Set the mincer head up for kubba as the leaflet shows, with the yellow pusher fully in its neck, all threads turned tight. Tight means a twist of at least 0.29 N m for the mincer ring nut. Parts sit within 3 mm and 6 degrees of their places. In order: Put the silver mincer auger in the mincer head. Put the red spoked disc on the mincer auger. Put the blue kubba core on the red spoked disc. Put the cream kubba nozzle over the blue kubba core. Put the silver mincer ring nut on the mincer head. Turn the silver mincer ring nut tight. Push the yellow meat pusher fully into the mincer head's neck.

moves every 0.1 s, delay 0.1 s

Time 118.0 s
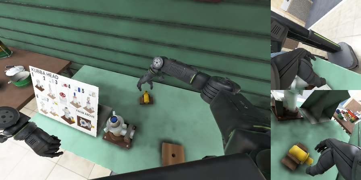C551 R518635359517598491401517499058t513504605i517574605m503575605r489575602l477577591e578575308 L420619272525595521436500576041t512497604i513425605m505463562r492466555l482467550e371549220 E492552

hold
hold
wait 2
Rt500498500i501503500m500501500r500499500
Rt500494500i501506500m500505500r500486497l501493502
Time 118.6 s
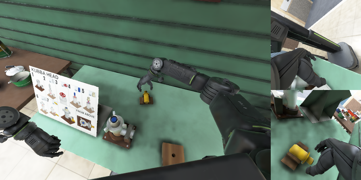C551 R518635359517598491401517500059t513504605i517575606m503575605r489575602l477577591e577575308 L420619272525595521436500576041t512497604i513425605m505463562r492466555l482467550e371549220 E492552

Rt500489499i502512499m501510500r501466482l503472499
Rt500488499i502511499m502513500r502462462l506457481
Rt500491499m502510500r502476460l504466463
Ri501503499r501492476l501486464
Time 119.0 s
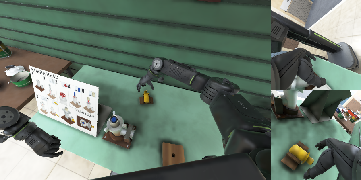C551 R518635359517598491401517500081t513491604i520588605m505588606r491534567l483533573e577575308 L420619272525595521436500576041t512497604i513425605m505463562r492466555l482467550e371549220 E492552

Rl500499478
Rr500500498l500501491
R501501499t500502501i500494501m500498500r500500496
R500511500t500504501i500491501m500495499
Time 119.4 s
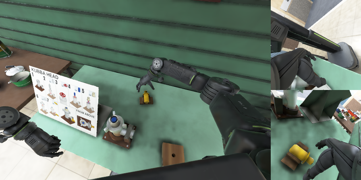C551 R518635359517598491401517500081t513490603i520587604m505589606r491534558l482532551e577575308 L420619272525595521436500576041t512497604i513425605m505463562r492466555l482467550e371549220 E492552

R500521502t500505501i500492501m500496500
R500526502t500505501i500494500m500495500
R501523501i500494500m500495500
R501515499i500494500m500495500
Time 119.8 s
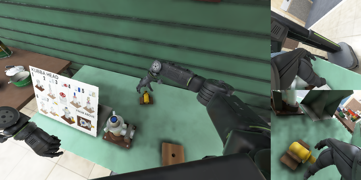C551 R518642360517598491401517499072t513495605i520577605m505583605r491533556l482532550e574579307 L420619272525595521435500576041t512497604i513425605m505463562r492466555l482467550e371549220 E492552

Ri500494500m500495500
Ri500494500m500495500
Rt500501499i500494500m500495500
Rt500502499i500495500m500495500
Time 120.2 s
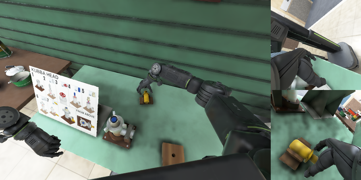C551 R518644360517598491401517500063t513497605i520569605m505576605r491533556l482532550e574579307 L420619272525595521436500576041t512497604i513425605m505463562r492466555l482467550e371549220 E492552

Rt500503499i500495500m500495500
Rt500505500i500495500m500495500
Rt500506500i500495500m500495500
Rt500506500i500495500m500495500
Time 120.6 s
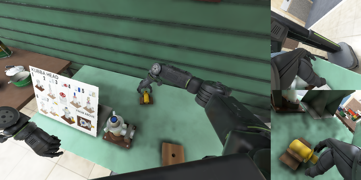C551 R518644360517598491401517500052t513502604i520563605m505570605r491533556l482532550e574579307 L420619272525595521436500576041t512497604i513425605m505463562r492466555l482467550e371549220 E492552

Rt500505500i500495500m500495500
Rt500506500i500495500m500495500
Rt500506500i500495500m500495500
Rt500505500i500495500m500495500
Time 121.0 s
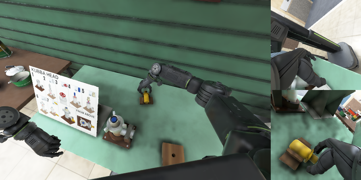C551 R518644360517598491401517500039t513509604i520557605m505564605r491533556l482532550e574579307 L420619272525595521436500576041t512497604i513425605m505463562r492466555l482467550e371549220 E492552

Rt500505500i500495500m500495500
Rt500505500i500495500m500495500
Rt500505500i500495500m500495500
Rt500505500i500495500m500495500
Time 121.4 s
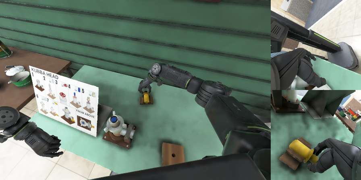C551 R518644360517598491401517500027t513515604i520551605m505558605r491533556l482532550e574579307 L420619272525595521436500576041t512497604i513425605m505463562r492466555l482467550e371549220 E492552

Rt500505500i500495500m500495500
Rt500505500i500495500m500495500
Rt499500500i499500500m500495500
Ri499500499m500495500
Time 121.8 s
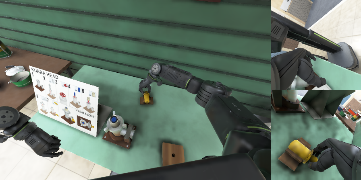C551 R518644360517598491401517500020t513518605i521549606m505552605r491533556l482532550e574579307 L420619272525595521436500576041t512497604i513425605m505463562r492466555l482467550e371549220 E492552

Rm500495500
Rt500501500m500494500
Rt501509499i500497499m500498499
Rt501517497i499493498m500496497r500500498l501500498
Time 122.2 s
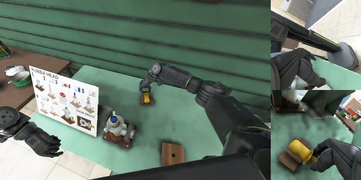C551 R518644360517598491401517500019t512516605i520548605m505548606r491533556l482532550e574579307 L420619272525595521436500576041t512497604i513425605m505463562r492466555l482467550e371549220 E492552

Rt502524494i498490497m499492495
Rt502523493i498490496m499490494r500500497l501500498
Rt502523493i498488496m499488494l501500498
R501494500r500500497l501500498
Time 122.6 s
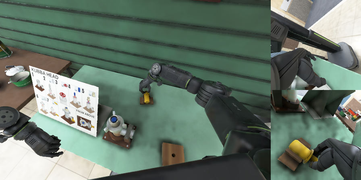C551 R518644360517598491401517500016t512520605i520548605m505549605r491533553l483533548e574579307 L420619272525595521436500576041t512497604i513425605m505463562r492466555l482467550e371549220 E492552

R501484500l500500498
R501474497500502501500r500500498l500500498
R502468494500506503500e521487498
R503470490500512506500r500500498l500501498e529489493
